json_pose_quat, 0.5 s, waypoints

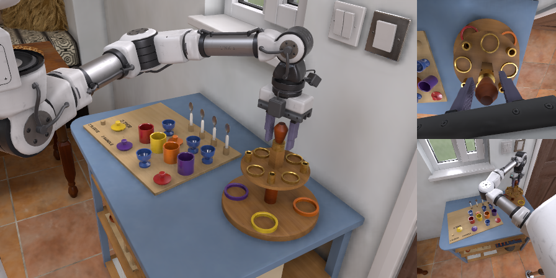R 732 -206 203, 0 0 -100, 10 -99 0, 46. Base. Camera 96 -630 644, 59 62 -51, 73 -68 3
{"arm": {"position": [0.732, -0.206, 0.203], "rotation": [0.000, 0.999, 0.050, 0.000], "gripper": 0.046}, "base": [0.000, 0.000, 0.000]}

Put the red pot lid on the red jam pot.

{"arm": {"position": [0.716, -0.177, 0.277], "rotation": [-0.001, 0.999, 0.052, -0.001], "gripper": 0.031}}
